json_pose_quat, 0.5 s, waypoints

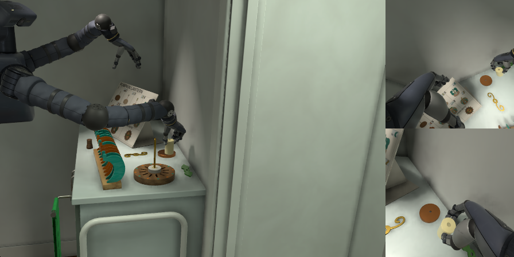R 671 -267 1052, -10 29 -95, 94 34 0, 33, tips 15 23 124, 24 71 125, 6 72 125, -10 41 58, -21 40 52. L 548 -27 1359, 0 0 -100, -100 0 0, 96, tips 15 12 123, 21 -106 124, 4 -106 125, -13 -107 122, -28 -104 102. Base. Camera -3 -1717 1592, 46 84 -28, 88 -46 5
{"right": {"position": [0.671, -0.267, 1.052], "rotation": [0.127, -0.567, -0.808, -0.090], "gripper": 0.033, "thumb": [0.015, 0.023, 0.124], "index": [0.024, 0.071, 0.125], "middle": [0.006, 0.072, 0.125], "ring": [-0.010, 0.041, 0.058], "little": [-0.021, 0.040, 0.052]}, "left": {"position": [0.548, -0.027, 1.359], "rotation": [0.000, 0.707, -0.707, 0.000], "gripper": 0.096, "thumb": [0.015, 0.012, 0.123], "index": [0.021, -0.106, 0.124], "middle": [0.004, -0.106, 0.125], "ring": [-0.013, -0.107, 0.122], "little": [-0.028, -0.104, 0.102]}, "base": [0.000, 0.000, 0.000]}

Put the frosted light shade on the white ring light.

{"right": {"position": [0.628, -0.311, 1.166], "rotation": [0.133, -0.529, -0.834, -0.083], "gripper": 0.018, "thumb": [0.016, 0.036, 0.121], "index": [0.023, 0.065, 0.124], "middle": [0.006, 0.065, 0.123], "ring": [-0.010, 0.043, 0.056], "little": [-0.022, 0.042, 0.051]}, "left": {"position": [0.548, -0.027, 1.360]}}
